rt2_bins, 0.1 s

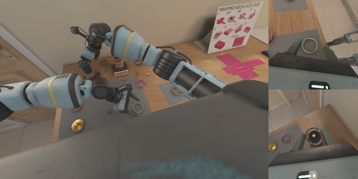R 625 144 986, 18 68 -71, 97 -25 1, 57. L 325 -80 878, -30 -64 -71, -91 42 0, 78. Base. Camera 165 -19 1328, 50 -15 -85, -28 -96 0

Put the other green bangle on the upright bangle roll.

0 128 128 117 128 128 128 145 129 125 125 129 130 128 82 128 128 128
